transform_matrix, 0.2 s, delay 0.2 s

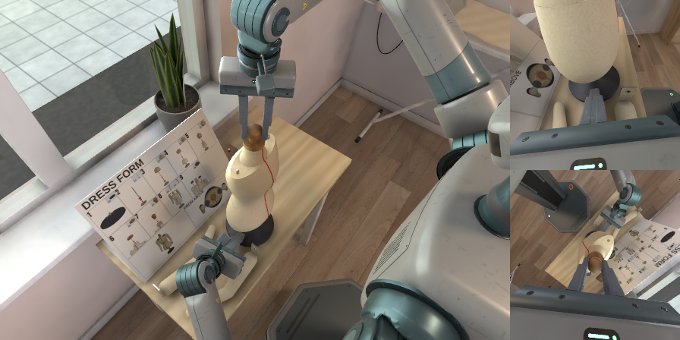R 471 2 428, 0 0 -100, 81 58 0, 31. L 458 67 29, 13 -75 -65, -99 -17 0, 0. Base. Camera 194 383 948, 34 -48 -81, -79 -62 4
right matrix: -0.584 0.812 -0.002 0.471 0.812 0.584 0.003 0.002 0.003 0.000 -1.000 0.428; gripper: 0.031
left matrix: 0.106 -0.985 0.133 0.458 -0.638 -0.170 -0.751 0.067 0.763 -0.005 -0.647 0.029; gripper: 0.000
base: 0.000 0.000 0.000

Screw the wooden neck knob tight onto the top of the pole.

right matrix: 0.354 0.935 0.000 0.472 0.935 -0.354 0.003 0.002 0.002 -0.001 -1.000 0.427; gripper: 0.022
left matrix: 0.113 -0.985 0.128 0.459 -0.648 -0.171 -0.742 0.066 0.753 0.001 -0.658 0.021
